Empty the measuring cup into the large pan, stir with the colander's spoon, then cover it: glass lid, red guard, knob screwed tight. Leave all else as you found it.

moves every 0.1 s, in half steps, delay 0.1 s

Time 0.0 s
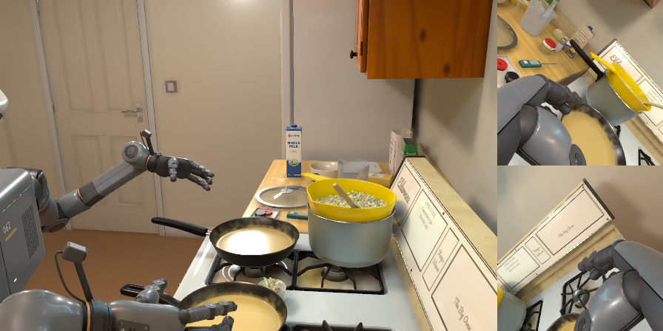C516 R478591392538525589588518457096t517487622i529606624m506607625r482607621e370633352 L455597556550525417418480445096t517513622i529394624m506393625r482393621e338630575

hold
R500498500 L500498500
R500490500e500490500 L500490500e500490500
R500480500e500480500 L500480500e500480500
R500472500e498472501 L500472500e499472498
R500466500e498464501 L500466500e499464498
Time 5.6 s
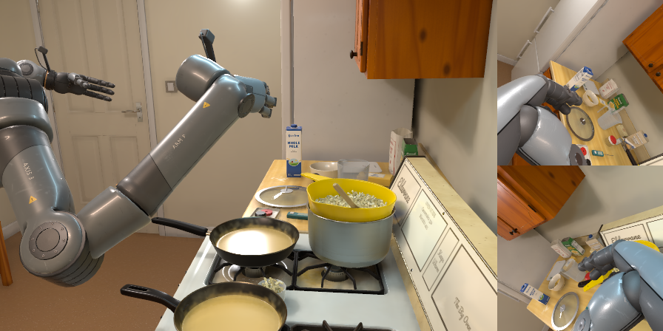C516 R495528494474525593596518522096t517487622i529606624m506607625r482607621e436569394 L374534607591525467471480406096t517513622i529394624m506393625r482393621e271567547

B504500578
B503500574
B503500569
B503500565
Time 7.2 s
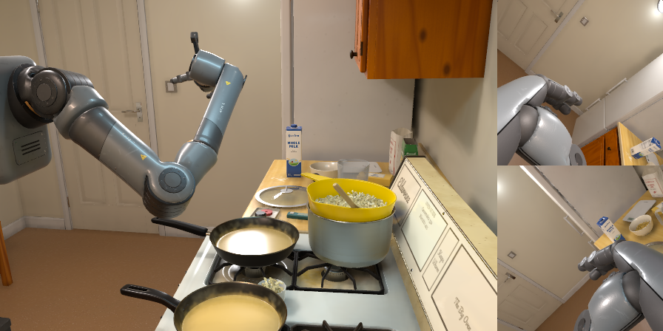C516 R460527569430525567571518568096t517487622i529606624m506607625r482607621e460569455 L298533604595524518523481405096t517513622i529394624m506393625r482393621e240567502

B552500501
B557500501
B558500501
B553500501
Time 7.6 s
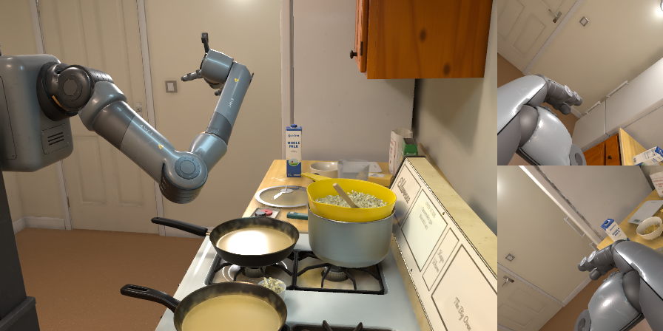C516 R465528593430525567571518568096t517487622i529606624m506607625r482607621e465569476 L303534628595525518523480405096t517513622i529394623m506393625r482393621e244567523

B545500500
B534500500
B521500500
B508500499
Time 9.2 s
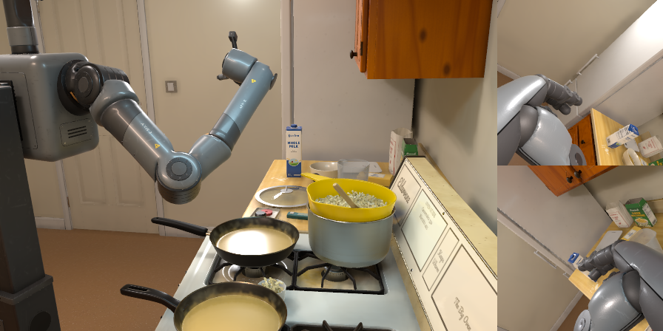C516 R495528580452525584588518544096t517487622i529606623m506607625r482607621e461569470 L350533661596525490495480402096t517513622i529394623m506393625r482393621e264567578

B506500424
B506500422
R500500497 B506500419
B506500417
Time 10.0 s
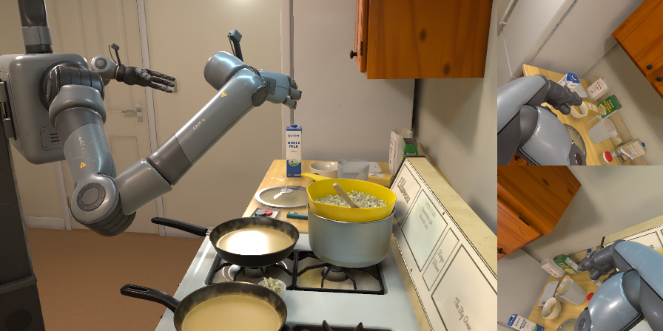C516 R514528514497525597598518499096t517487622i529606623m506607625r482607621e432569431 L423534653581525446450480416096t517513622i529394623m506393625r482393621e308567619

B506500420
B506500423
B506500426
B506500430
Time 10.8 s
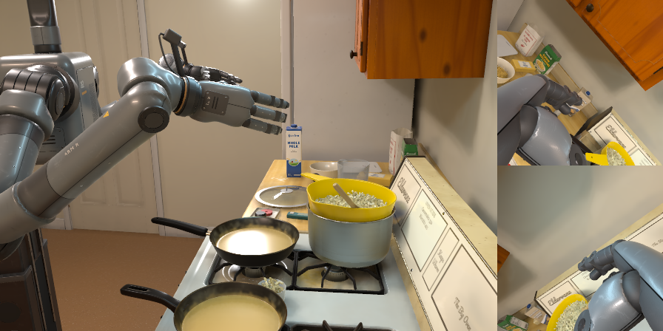C516 R501528451539525589588518456096t517487622i529606623m506607625r482607621e392569412 L480534615549525417418480446096t517513622i529394623m506393625r482393621e362567635

L498500501 B504500457
R501500502 B503500464
R503500503 L500500503 B502500471
B502500479
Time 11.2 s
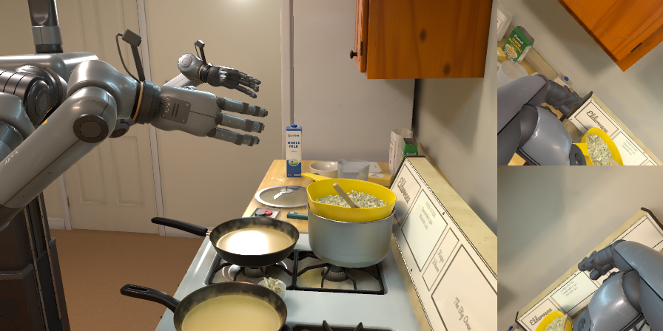C516 R492528433551525582581518445096t517487622i529606623m506607625r482607621e378569409 L493534599537525411412480458096t517513622i529394623m506393625r482393621e379567635

L497500503 B501500486
R500500503 B501500493
hold
hold
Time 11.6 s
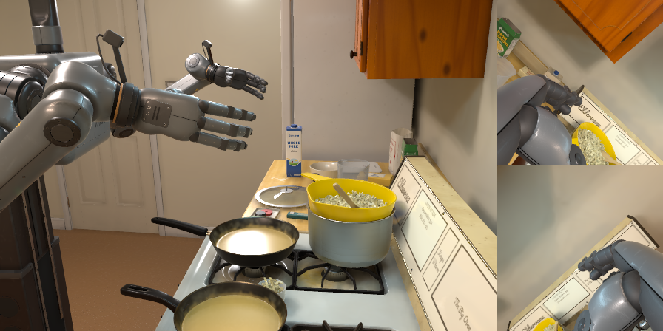C516 R488528427555525580578518441096t517487622i529606623m506607625r482607621e374569409 L497534593533525409410480462096t517513622i529394623m506393625r482393621e385567634

hold
L498500501
hold
hold
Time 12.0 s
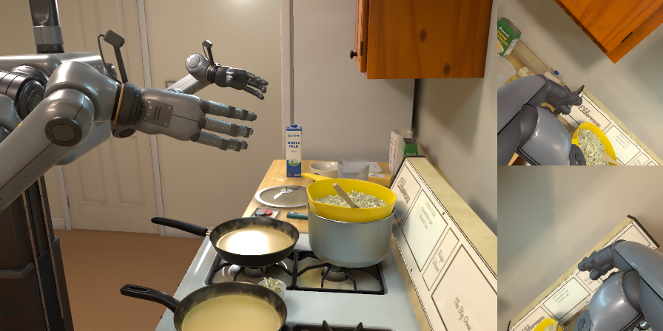C516 R488528428555525580578518441096t517487622i529606623m506607625r482607621e374569409 L497534593533525409410480462096t517513622i529394623m506393625r482393621e385567634

hold
hold
R504500507493498504500t500503501i500497501m500497500r500497500
R507500518482496507500t500508502i499492501m500491500r501491500
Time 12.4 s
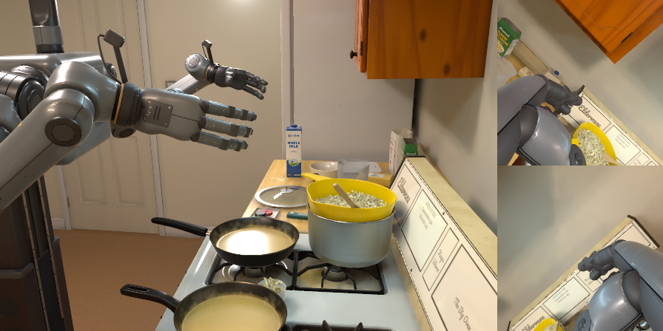C516 R488528428554526580578518441096t517487622i529606624m506607625r482607621e374569409 L497534593533525409410480462096t517513622i529394623m506393625r482393621e385567634

R515498532469494513500t500511502i499489501m500488500r501488500
R521498545458490518500t500508501i499494500m500495500r500495500
R526500557446486523500t500504500i500496500m500495500r500496500
R528506566439486527500m500499500r500498500
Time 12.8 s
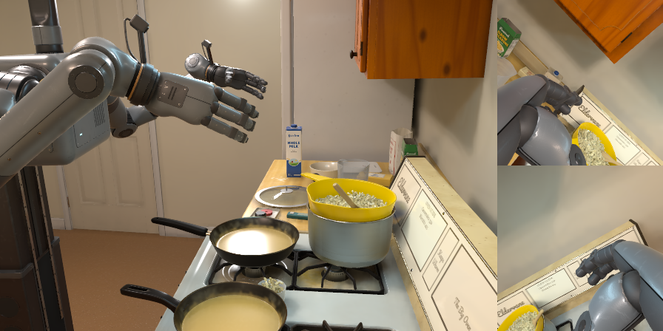C516 R492529436545552573581512442082t517498624i528595625m506597625r483597621e379558401 L496534593533525409410481462096t517513622i529394623m506393625r482393621e385567634

R529518567441488527500t500510501i499493501m500495500
R528536563444488524500t500501500i500499500m500499500
R523558554452488521500t500509501i500495501m500497500e565396499
R519574547459490517500t500496499i500503499m500501500e574458510
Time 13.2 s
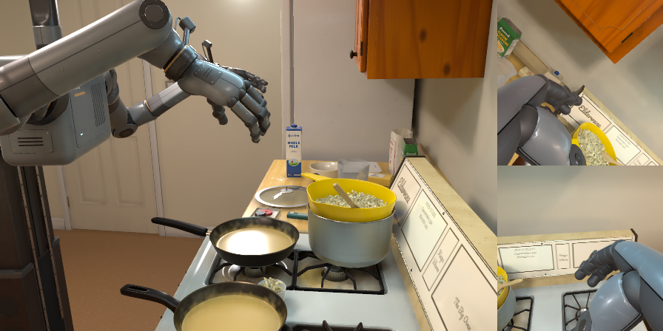C516 R498536449525586545584503446073t517503624i528591625m506594625r483594621e394528392 L497534594533525409410480462096t517513622i529394623m506393625r482393621e384567634

R518590545463492516500e583512516
R519604547465492515500m500501500
R518610548465490515500
R519608550465490515500
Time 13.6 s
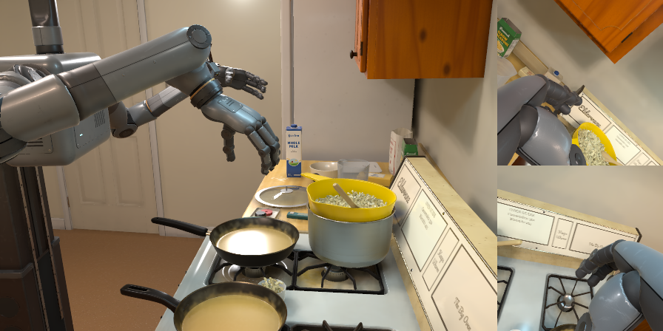C516 R502557458511597520587500451077t517500624i528594624m506594625r483594621e411526396 L497534593533525409410480462096t517513622i529394623m506393625r482393621e385567634

R518608551465492515500
R516608549465492515500
R517608547465490515500
R517608544465492515500
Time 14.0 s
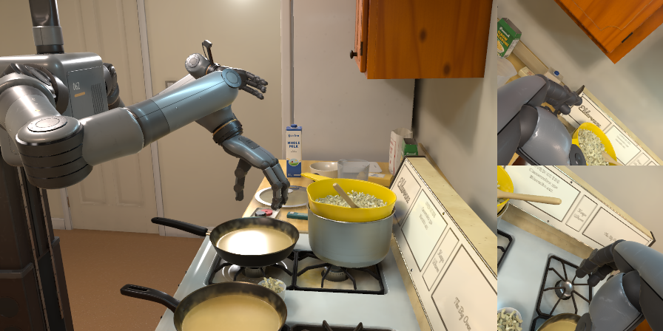C516 R506581467499600493590498457078t517499624i528594624m506594625r483594621e429537406 L497534594533525409410480462096t517513622i529394623m506393625r482393621e385567634

R514604541466492513500e562528571
R513600536469492513500e562502571
R509592529469492513500e559490571
R508582522471492512500e552490572
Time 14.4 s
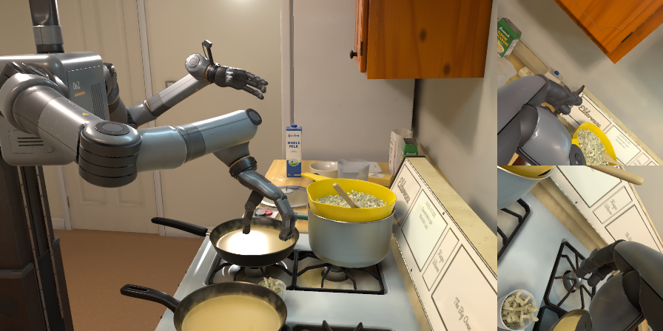C516 R509604475488594468593499463078t517499624i528594624m506594625r483594621e444542422 L497534593533525409410480462096t517513622i529394623m506393625r482393621e385567634

R507570518474494509500e541496568
R505558515478494508500e530502562
R502542509484496506500e519502547
R501526504490498504500e512502532
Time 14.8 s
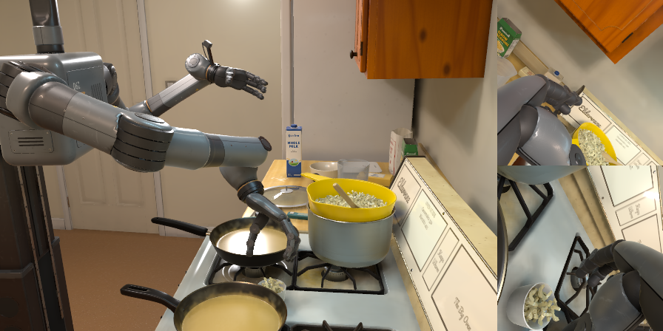C516 R510618478483585450594500467078t517499624i528594624m506594625r483594621e454542437 L497534594533525409410480462096t517513622i529394623m506393625r482393621e385567634

R500512503e506500516
hold
R499500498
hold
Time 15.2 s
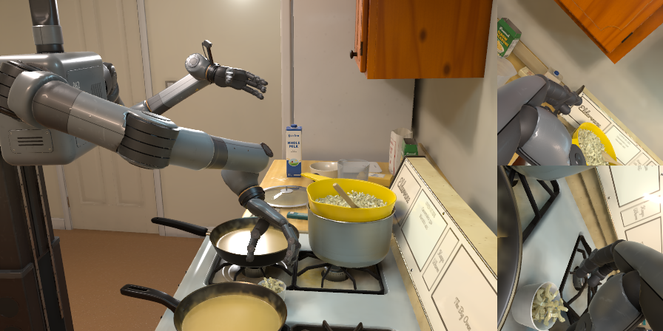C516 R511621479482583447595499468078t517499624i528594624m506594625r483594621e455542442 L497534593533525409410480462096t517513622i529394623m506393625r482393621e384567634

hold
R503506497498502501500
R505512496498506501500e505498512
R505520493501512502500e508500522
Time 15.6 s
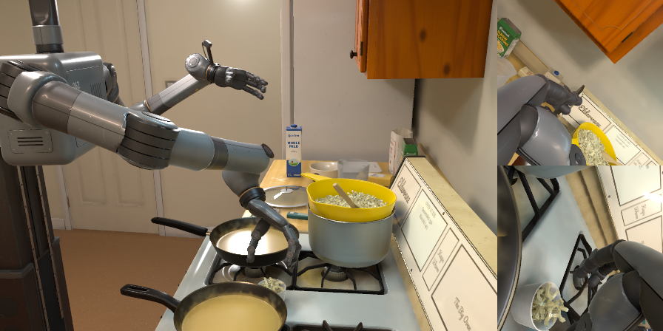C516 R511622478481583447594500466078t517499624i528594624m506594625r483594621e455542442 L497534593533525409410480462096t517513622i529394623m506393625r482393621e384567634

R508526491500514500500e504504520
R509532489500514500500
R505536490500512500500
R501534492
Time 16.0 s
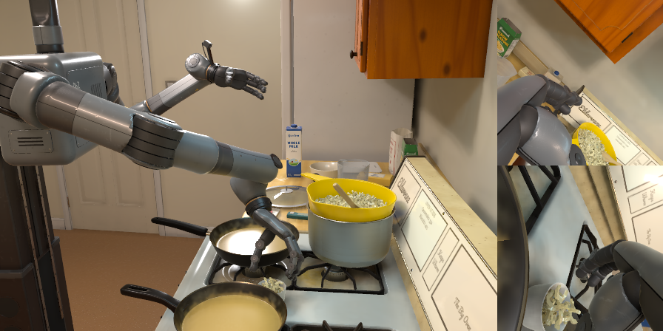C516 R512628476475583449590500457078t517499624i528594624m506594625r483594621e456543447 L497534594533525409410480462096t517513622i529394623m506393625r482393621e385567634

R499530493500502500500
R498530494
R496528495e502502511
R496524495e504498510
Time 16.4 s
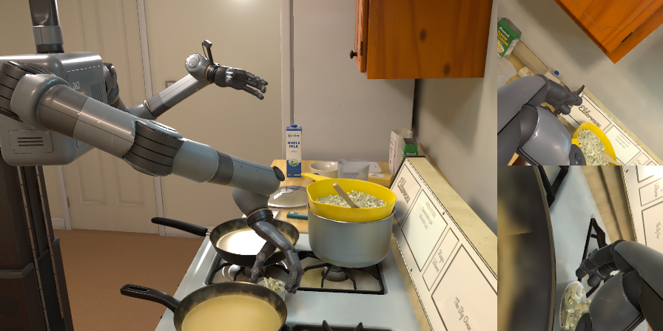C516 R512635475474582450589501455078t517499624i528594624m506594625r483594621e456547449 L497534593533525409410480462096t517513622i529394623m506393625r482393621e385567634

R499520496
R497516497
R499510498
hold
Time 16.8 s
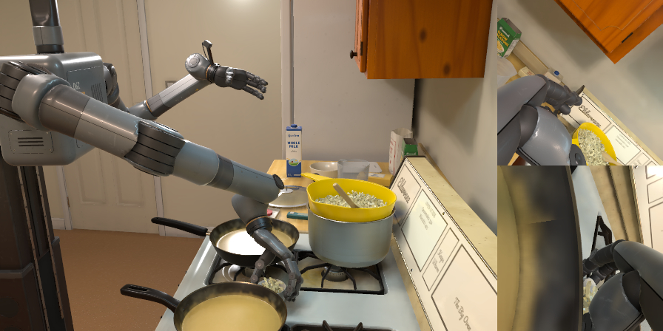C516 R511639474474582450589500455078t517499624i528594624m506594625r483594621e456548451 L497534594533525409410480462096t517513622i529394623m506393625r482393621e385567634

hold
R500500500
hold
Rt500503500i500496500m500498500r500498500
Rt500508500i499491500m500492500r501492500
Rt500512500i499487500m500488500r501488500
Rt500511500i499494500m500489500r501488500
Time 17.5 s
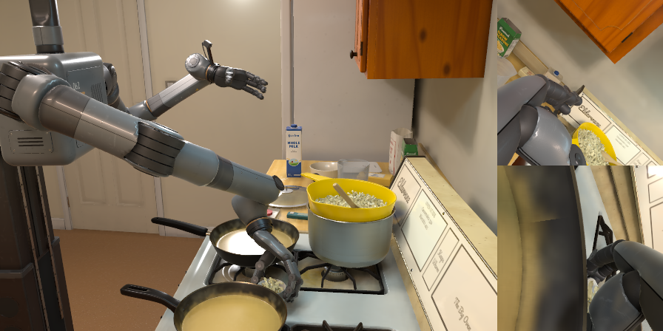C516 R511640474474583450589500455068t517504624i527588624m506589625r484590621e456548451 L497534593533525409410480462096t517513622i529394623m506393625r482393621e385567634

Rt500504500i499495500m500495500r500495500
Rt500501500i500498500m500501500r500495500
Rt500507500i500494500m500499500
Rt501514499i499492500m500497499
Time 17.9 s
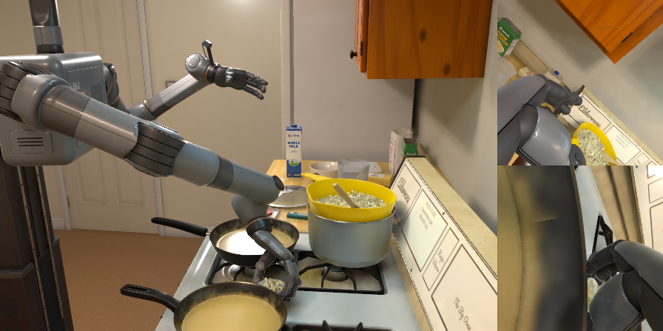C516 R511640474474583450589500455059t517508624i527583624m506584625r484580621e456548451 L497534593533525409410480462096t517513622i529394623m506393625r482393621e385567634

Rt501516499i499491500m500496499
Rt501517498i499489499m500494499r500498500
Rr500497500
hold
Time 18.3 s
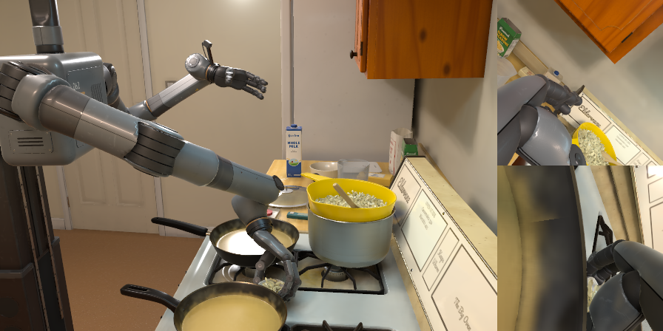C516 R511640474474583450589500455056t516511623i527582625m506583624r485578621e456548451 L497534593533525409410480462096t517513622i529394623m506393625r482393621e385567634

hold
hold
hold
hold
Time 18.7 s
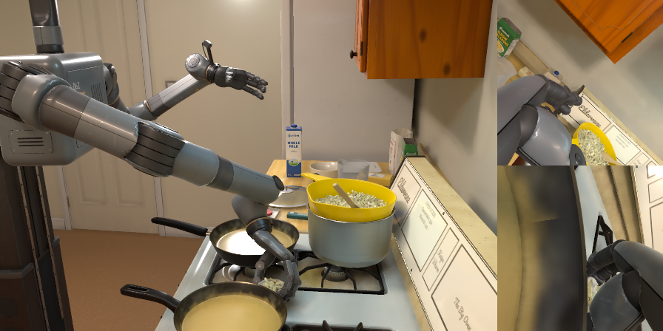C516 R511640474474583450589500455055t516510623i527582625m506583624r485577621e456548451 L497534593533525409410480462096t517513622i529394623m506393625r482393621e385567634

R500492500
R500480500
R500464500
R499452498
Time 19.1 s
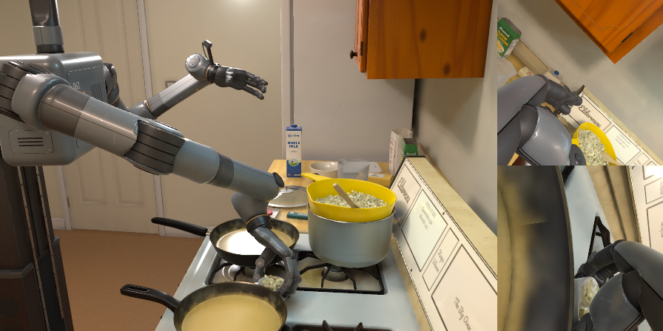C516 R512637474475583450589500455055t516510623i527582625m506583624r485577621e456547450 L497534593533525409410480462096t517513622i529394623m506393625r482393621e385567634

R499440498
R500432500
R500430500500500500500
R500432503
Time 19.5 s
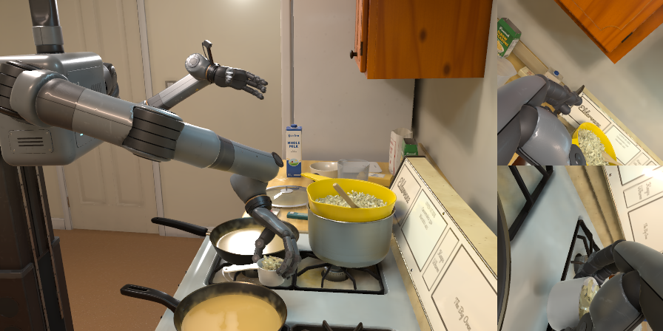C516 R512623474475583450589500455055t517510623i527582625m506583624r485577621e457539445 L497534593533525409410480462096t517513622i529394623m506393625r482393621e385567634

R498440513503500500500
R494450526504498499500t502516499r500498499
R491462545506496498500e504494507
R488474563507494499500
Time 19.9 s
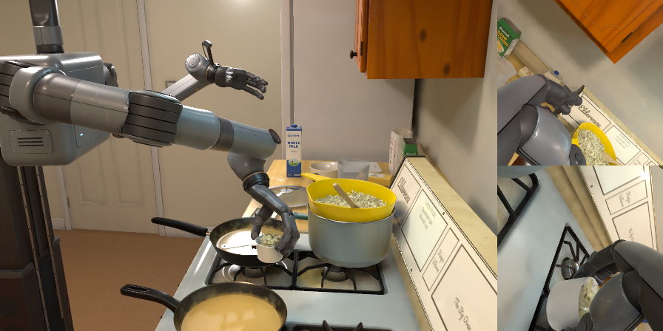C516 R511611478477584452590500457056t517510623i527582625m506583624r485576621e458532442 L497534593533525409410480462096t517513622i529394623m506393625r482393621e385567634

R486486576509492498500
R484492583510490496500
R482494587511490498500
R484494585513490497500
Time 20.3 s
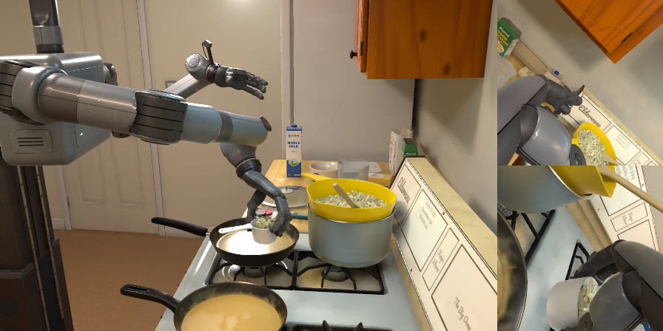C516 R508608496481588457593501463056t517510624i527582625m506582624r485576621e460532448 L497534593533525409410480462096t517513622i529394623m506393625r482393621e385567634

R484494583515490495500
R485494577519490497500
R485494566527490498500
R488496553536490495500e492518472
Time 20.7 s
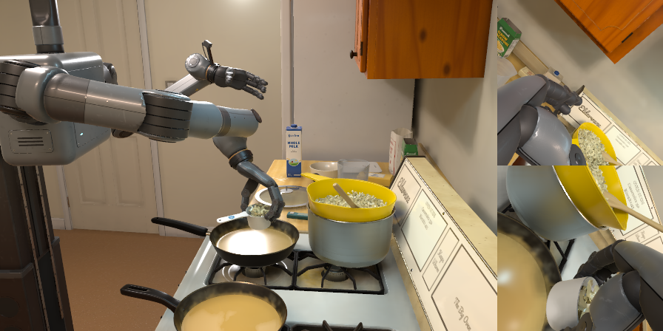C516 R505607514487593467595503470056t517510624i527582625m506582624r485576621e461533456 L497534594533525409410480462096t517513622i529394623m506393625r482393621e385567634

R489500539546490495500e485522446
R490502528556490494500
R491502521561490494500
R493502519563490496500
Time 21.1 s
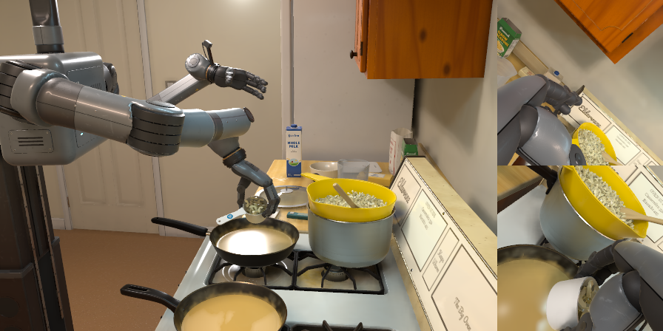C516 R503607524493600502598507480056t517510624i527582625m506582624r485576621e458537446 L497534594533525409410480462096t517513622i529394623m506393625r482393621e385567634

R493502519563490496500
R494504518563492496500
R495506512560494496500
R495506507558496497500
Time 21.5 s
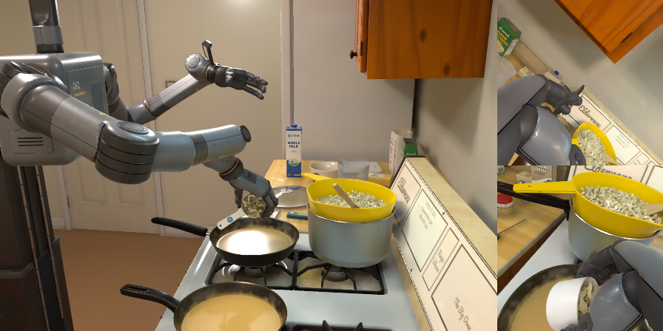C516 R502607530495589546599510492056t517510624i527582625m506582624r485576621e449544430 L497534593533525409410480462096t517513622i529394623m506393625r482393621e385567634

R498506501558498500500
R499508496557500501500
R499508493555500500500
R500508494555500500500t502517499r500500501
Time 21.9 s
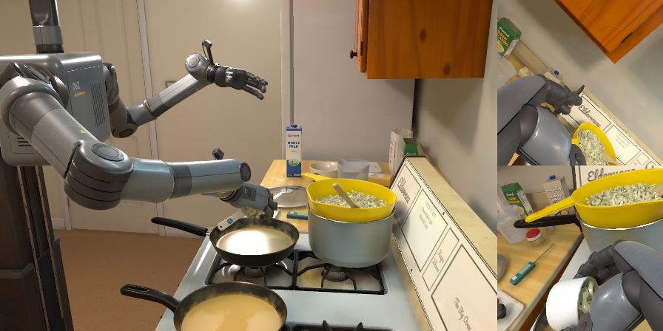C516 R502608531495562579599511498056t517510624i527582625m506582624r485576621e439551421 L497534593533525409410480462096t517513622i529394623m506393625r482393621e385567634

R502508493555502500500
R503508495555502500500
R502508496554502501500r500498500
R500506497552500499500
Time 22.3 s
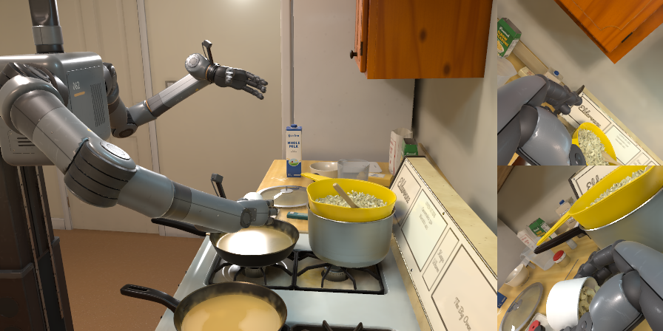C516 R502609531495525597599510502055t517510624i527582625m506582624r485577622e440550421 L497534593533525409410480462096t517513622i529394623m506393625r482393621e385567634

R497504500547500499500
R497504500540500500500t501517498i499489499m500494499r500497499
R498504501530500501500
R498502501518500500500
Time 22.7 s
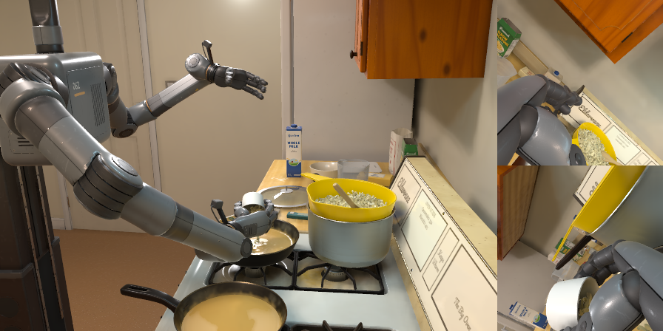C516 R502609530495492600600508506055t517510624i527582625m506582624r485575621e440558428 L497534593533525409410480462096t517513622i529394623m506393625r482393621e385567634

R500500500510502499500
R500500500
hold
hold
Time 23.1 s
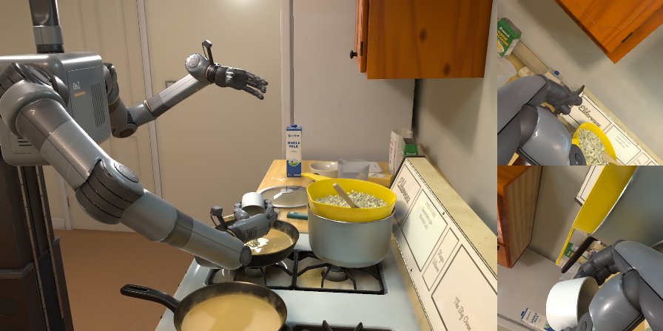C516 R502609531496485599600508505055t517510624i527581625m506582624r485575621e439562430 L497534594533525409410480462096t517513622i529394623m506393625r482393621e385567634

hold
hold
hold
hold
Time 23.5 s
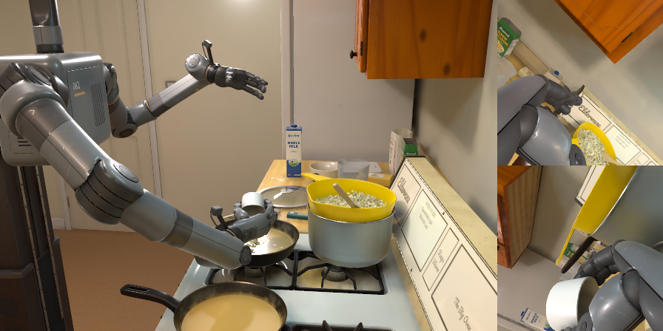C516 R502609531496485599600508505055t517510624i527581625m506582624r485575621e439562430 L497534593533525409410480462096t517513622i529394623m506393625r482393621e385567634

R500498500489500499500
R500496500476500500500
R500494500460500500500
R500492500445500500500
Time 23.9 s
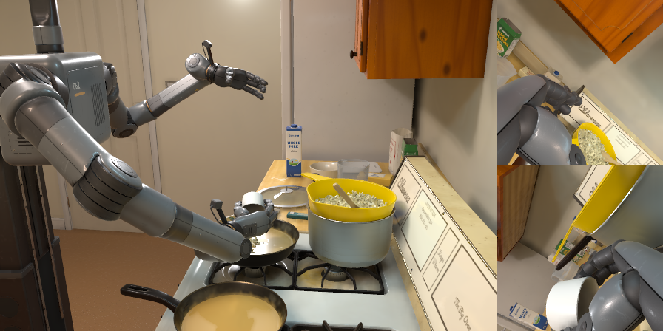C516 R502609531496498600600508504055t517510624i527581625m506582624r485575621e439559428 L497534593533525409410480462096t517513622i529394623m506393625r482393621e385567634

R501490502435498501500
R500490506431498499500
R495490507428496499500e471526485
R495492504426498500500e500510506
